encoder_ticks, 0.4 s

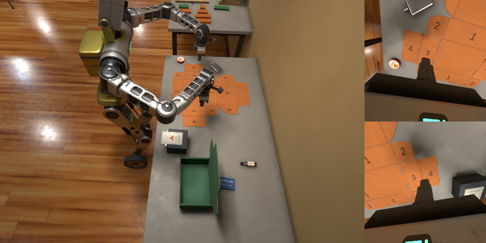R joints 79 35 -85 88 80 -92 54, 488 -171 148, -1 -5 -100, -2 -100 5, 0. L joints 78 39 -83 87 79 -92 46, 497 207 148, -1 5 -100, -2 -100 -5, 0. Torso joints 438. Base. Camera 348 -908 1117, 2 54 -84, 100 -2 1
2948,2449,1087,3054,2956,1004,2665,0,2939,2493,1105,3035,2950,1006,2573,0,438,0,0,2048

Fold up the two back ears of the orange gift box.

2884,2305,1036,2750,2904,1116,2537,0,2878,2361,1058,2703,2901,1136,2384,0,438,0,0,2048
